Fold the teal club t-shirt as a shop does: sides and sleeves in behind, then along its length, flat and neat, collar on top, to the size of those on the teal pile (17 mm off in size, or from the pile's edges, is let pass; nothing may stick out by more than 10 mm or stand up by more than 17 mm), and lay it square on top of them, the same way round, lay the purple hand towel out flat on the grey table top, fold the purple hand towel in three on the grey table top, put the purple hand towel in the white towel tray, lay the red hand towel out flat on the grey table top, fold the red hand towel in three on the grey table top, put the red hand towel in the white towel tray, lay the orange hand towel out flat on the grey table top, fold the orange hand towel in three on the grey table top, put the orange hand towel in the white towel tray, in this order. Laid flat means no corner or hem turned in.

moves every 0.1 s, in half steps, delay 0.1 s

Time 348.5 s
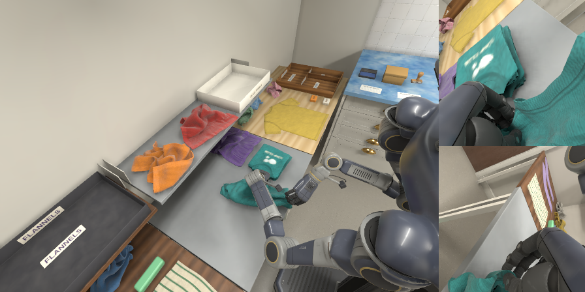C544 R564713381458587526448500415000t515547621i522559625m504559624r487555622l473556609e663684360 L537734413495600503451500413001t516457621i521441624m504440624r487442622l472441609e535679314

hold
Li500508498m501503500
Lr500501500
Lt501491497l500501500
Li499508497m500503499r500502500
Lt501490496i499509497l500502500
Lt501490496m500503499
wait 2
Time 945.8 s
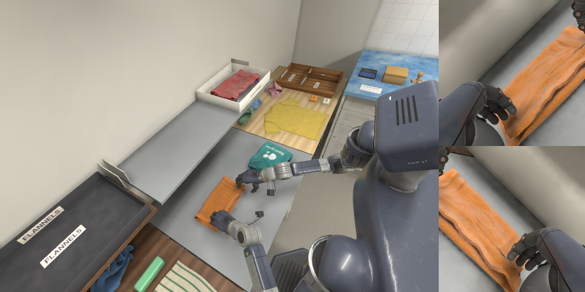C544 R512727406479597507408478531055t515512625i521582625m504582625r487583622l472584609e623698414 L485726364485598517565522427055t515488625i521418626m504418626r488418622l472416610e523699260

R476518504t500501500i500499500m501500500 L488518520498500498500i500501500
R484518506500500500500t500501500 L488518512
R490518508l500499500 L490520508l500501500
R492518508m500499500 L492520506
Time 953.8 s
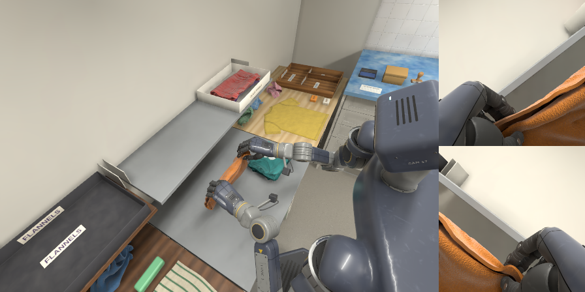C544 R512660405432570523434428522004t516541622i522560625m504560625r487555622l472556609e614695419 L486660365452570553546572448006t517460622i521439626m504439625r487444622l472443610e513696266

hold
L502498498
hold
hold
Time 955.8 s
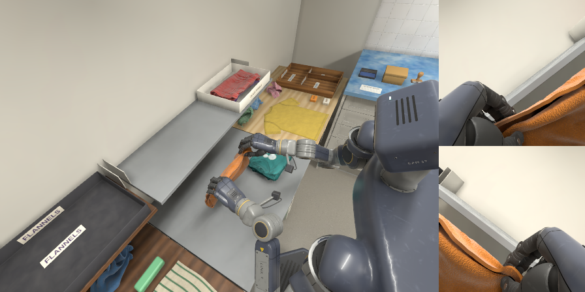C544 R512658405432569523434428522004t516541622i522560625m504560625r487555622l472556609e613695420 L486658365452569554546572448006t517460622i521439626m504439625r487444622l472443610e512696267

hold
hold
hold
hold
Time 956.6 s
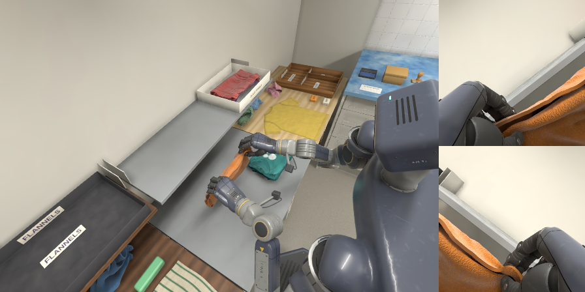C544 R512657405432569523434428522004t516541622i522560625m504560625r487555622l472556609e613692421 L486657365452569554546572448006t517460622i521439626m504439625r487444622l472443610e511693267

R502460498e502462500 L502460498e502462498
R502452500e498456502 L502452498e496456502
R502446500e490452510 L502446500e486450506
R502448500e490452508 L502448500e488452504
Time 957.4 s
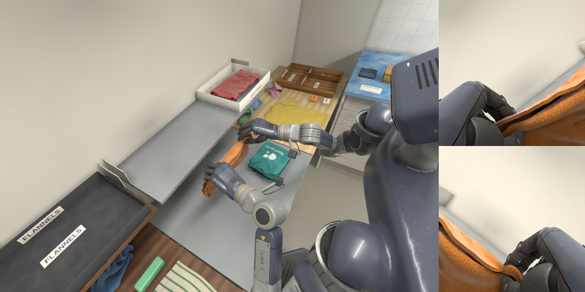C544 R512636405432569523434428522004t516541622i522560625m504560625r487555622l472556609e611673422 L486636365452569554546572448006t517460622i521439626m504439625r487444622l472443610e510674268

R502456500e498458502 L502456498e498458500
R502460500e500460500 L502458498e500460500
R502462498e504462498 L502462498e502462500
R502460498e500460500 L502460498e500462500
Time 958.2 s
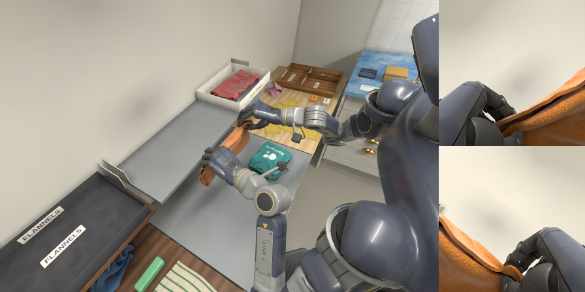C544 R512620405432569523434428522004t516541622i522560625m504560625r487555622l472556609e611655422 L486620365452569554546572448006t517460622i521439626m504439625r487444622l472443610e510656268

R502460498e500462500 L502460500e500462502
R502460498e500460500 L502458500e500460502
R504460498e502460498 L502460498e502460500
R504460498e502460498 L504460498e502460498
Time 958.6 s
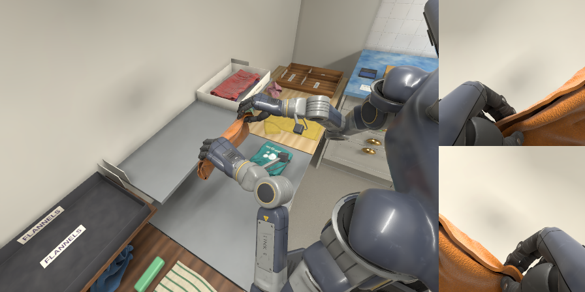C544 R512610405432570523434428522004t516541622i522560625m504560625r487555622l472556609e611646422 L486610365452569554546572448006t517460622i521439626m504439625r487444622l472443610e510647268

R502458498e502460500 L504458498e500460500
R502460498e504462496 L502460498e504462498
R502470500e512468488 L502470498e516468494
R502480500e512478490 L502480498e516478494
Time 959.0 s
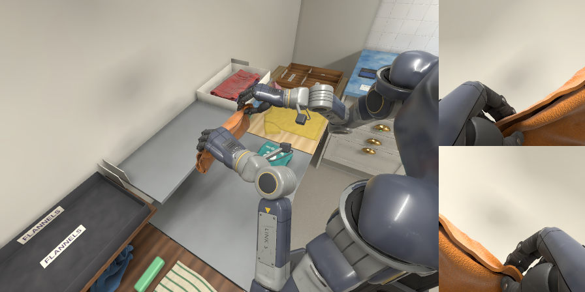C544 R512602405432569523434428522004t516541622i522560625m504560625r487555622l472556609e613638421 L486602365452569554546572448006t517460622i521439626m504439625r487444622l472443610e511639267

R502490498e504488496 L502488498e506488498
Le498496500
hold
hold
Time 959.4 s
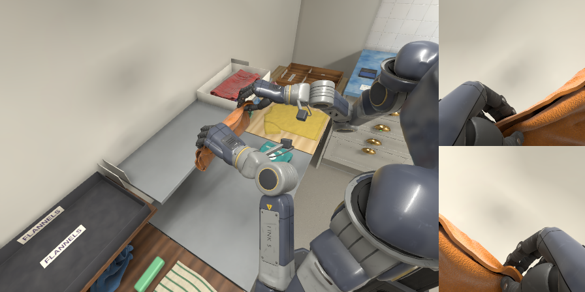C544 R512601405432569523434428522004t516541622i522560625m504560625r487555622l472556609e613637420 L486601365452569554546572448006t517460622i521439626m504439625r487444622l472443610e512638267

hold
hold
hold
B500497500
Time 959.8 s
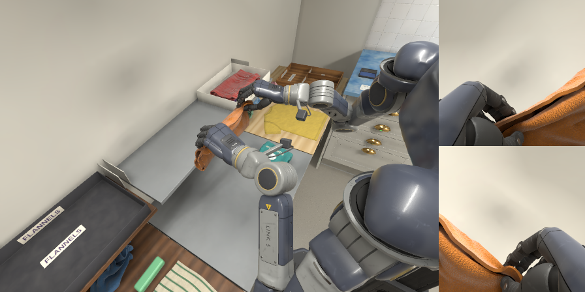C544 R512601405432569523434428522004t516541622i522560625m504560625r487555622l472556609e613637420 L486601365452569554546572448006t517460622i521439626m504439625r487444622l472443610e512638267

B499491500
B498483500
R508498506 B498475500
B497467500
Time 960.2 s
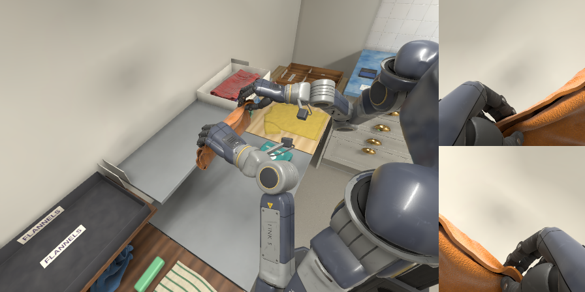C544 R515601409432570523434428522004t516541622i522560625m504560625r487555622l472556609e618637426 L489601369452569554546572449006t517460622i521439626m504439625r487444622l472443610e516638272

B496461500
B495455500
B495449500
B495444500
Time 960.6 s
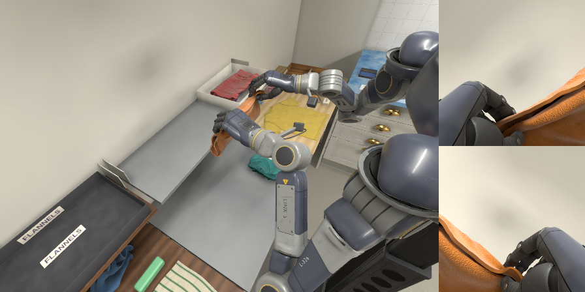C544 R527601423432569523434428522004t516541622i522560625m504560625r487555622l472556609e630637441 L500601383452569554546572448006t517460622i521439626m504439625r487444622l472443610e529638287

B495441500
B494439500
B493437500
B493436500
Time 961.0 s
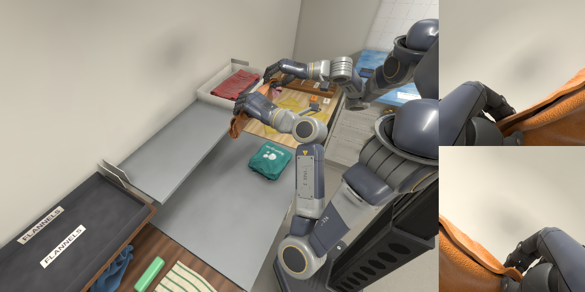C544 R543601444432570523434428522004t516541622i522560625m504560625r487555622l472556609e647637462 L517601404452569554546572448006t517460622i521439626m504439625r487444622l472443610e546638309

B494436500
B494437500
L500500498 B494439500
B494443500
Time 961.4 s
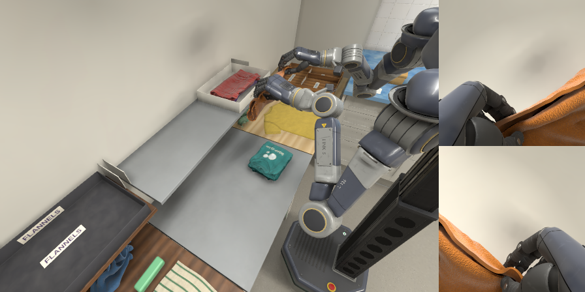C544 R561601466432569523434428522004t516541622i522560625m504560625r487555622l472556609e664637484 L535601426452569554546572448006t517460622i521439626m504439625r487444622l472443610e563638330

B495447500
B496453500
B496458500
B496465500
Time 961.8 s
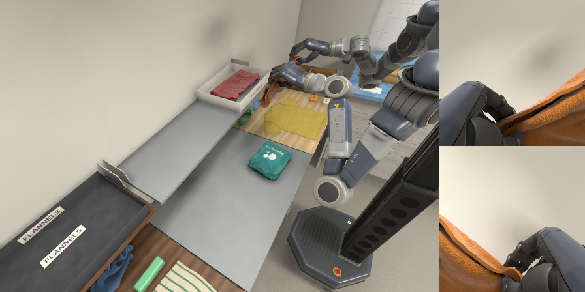C544 R576601485432569522434428522004t516541622i522560625m504560625r487555622l472556609e678637501 L550601445452569554546572448006t517460622i521439626m504439625r487444622l472443610e577638347

B497472500
B498480500
B499487500
hold
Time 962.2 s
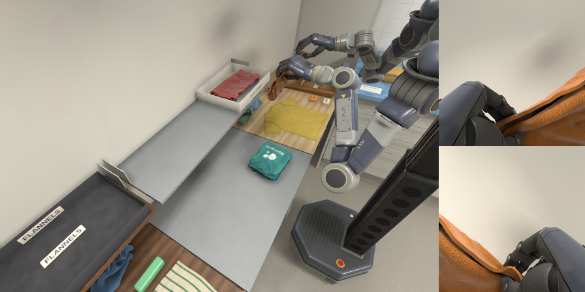C544 R583601494432569522434428522004t516541622i522560625m504560625r487555622l472556609e684637509 L557601453452569554546572448006t517460622i521439626m504439625r487444622l472443610e583638355

hold
hold
hold
hold
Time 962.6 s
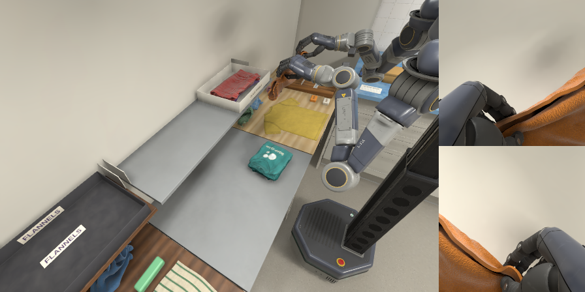C544 R582601493432570523434428522004t516541622i522560625m504560625r487555622l472556609e684637509 L556601453452569554546572448006t517460622i521439626m504439625r487444622l472443610e583638355

hold
hold
hold
hold
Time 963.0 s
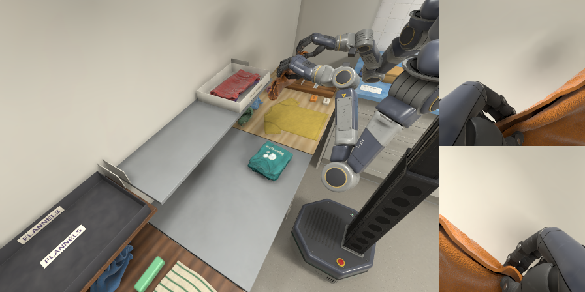C544 R583601494432569523434428522004t516541622i522560625m504560625r487555622l472556609e684637509 L557601453452569554546572448006t517460622i521439626m504439625r487444622l472443610e583638355

hold
hold
hold
hold
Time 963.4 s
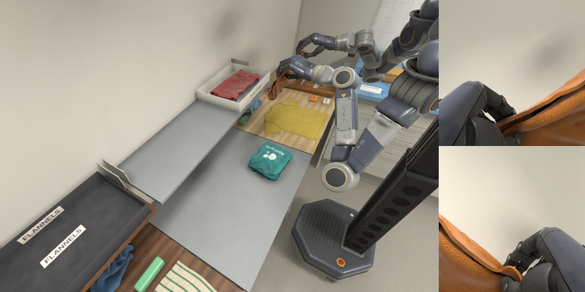C544 R583601493432569523434428522004t516541622i522560625m504560625r487555622l472556609e684637509 L557601453452569554546572448006t517460622i521439626m504439625r487444622l472443610e583638355

hold
hold
hold
R482480512 L480480512
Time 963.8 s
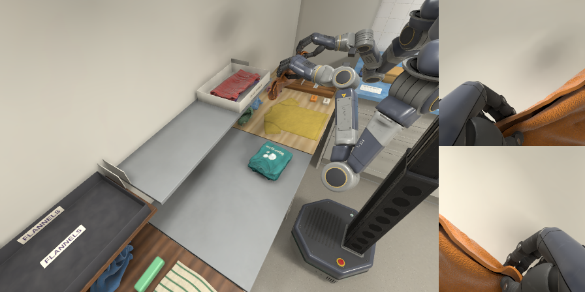C544 R583601493432569523434428522004t516541622i522560625m504560625r487555622l472556609e684637509 L557601453452569554546572448006t517460622i521439626m504439625r487444622l472443610e583638355

R460460526 L458460528
R448456534 L448456536
R446460536e452448546 L446462536e438448526
R448466534e462454536 L446468536
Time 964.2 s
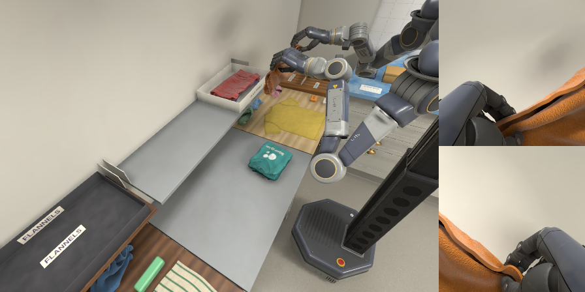C544 R574594499432570523434428522004t516541622i522560625m504560625r487555622l472556609e672626520 L547593459452570554546572448006t517460622i520439626m504439625r487444622l472443610e568627361

R450474534 L448474534
R448484536 L448482534500500500500
R444490538500500500500 L444490536
R438494542500500498500 L438494542500500500500
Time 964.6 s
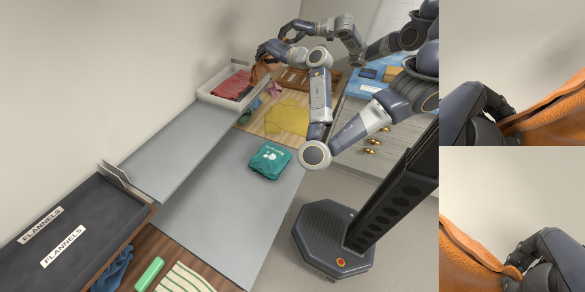C544 R559589509432570522433429522004t516541622i522560625m504560625r487555622l472556609e666620524 L533589469453570553547571448006t517460622i520439626m504439625r487444622l472443610e561620366

R434496544e468468514 L434496544498500500500e476468524
R434496544500500500500 L432496544e476466524
R436496544500500500500 L434496542500500500500e480468528
R438496542500500498500 L438496540500500498500e482468530
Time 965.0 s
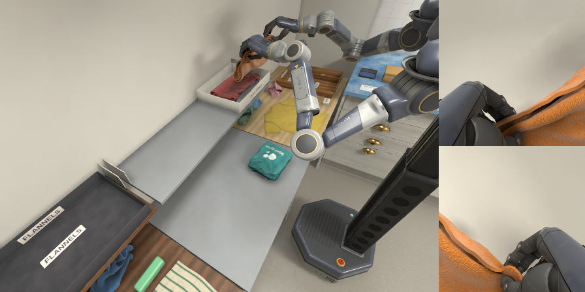C544 R546588518433571522432430522004t516541622i522560625m504560625r487555622l472556609e658613526 L519588478453571552547570447006t517460622i520439626m504439625r487444622l472443610e556613372

R440496540 L440496540
R440498540500502498500 L438500540498500498500
R438504542498502494500 L438502542496500498500
R438506542498500494500 L438506542494498496500
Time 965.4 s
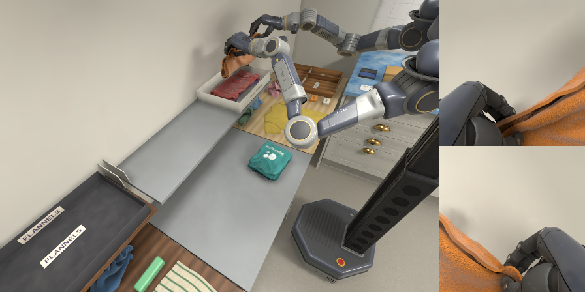C544 R530588528436574522430433524004t516541622i522560625m504560625r487555622l472556609e649605526 L503588489455574551549568445006t517460622i520439626m504439625r487444622l472443610e553606379

R440508540498500494500e458456496 L440510540494498496500
R450512534498500494500 L450512534494500496500
R460514528498500494500 L460514526494500496500
R472516518500500494500 L472516518496500498500e498476526
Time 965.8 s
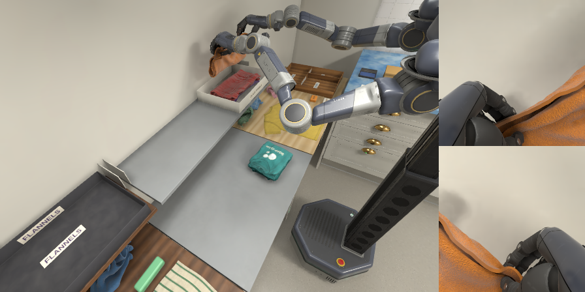C544 R519591536440577520427436524004t516541622i522560625m504560625r487555622l472556609e641597525 L492591496458577547552563442006t517461622i520439625m504440625r487444622l472443610e551598388

R480516512500500496500 L482516512496500498500
R486520510498500496500 L486518508496500496500
R488522508498500494500 L488524508496500496500
R492524506498500494500 L490526506496500498500
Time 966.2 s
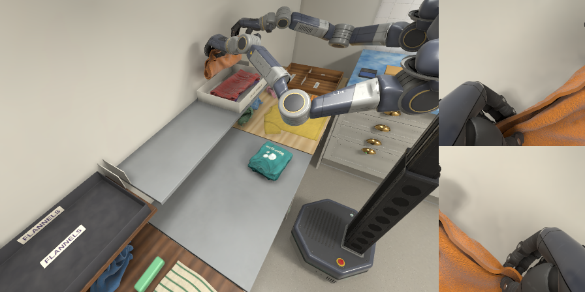C544 R513596539444580519424441525004t516540622i522560625m504559625r487555622l472556609e638595523 L487596499461580545553559440007t517461622i520439625m504440625r487444622l472443610e551595392

R496524504500500496500 L494524504496500498500
R500516500500502498500 L500516500
hold
R506498498500500500500
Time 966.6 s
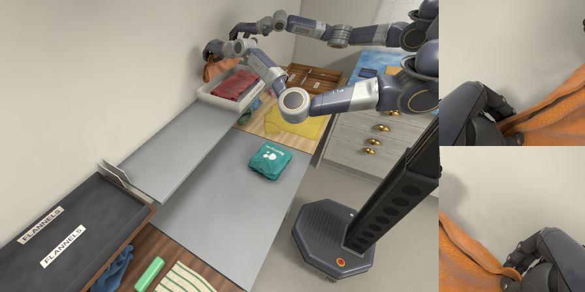C544 R512600540445582519423442526004t516540622i522560625m504559625r487555622l472556609e637596522 L486600500462582543554558439007t517461623i520439625m504440625r487444622l472443610e552596393

hold
R504498498
hold
hold
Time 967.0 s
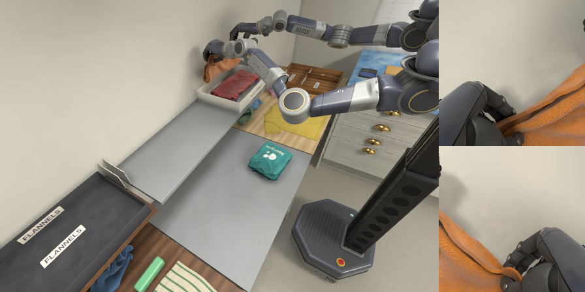C544 R512600540445582519423442526004t516540622i522560625m504559625r487555622l472556609e637596522 L486600500462582543554558439007t517461622i520439625m504440625r487444622l472443610e552596393

hold
hold
hold
hold
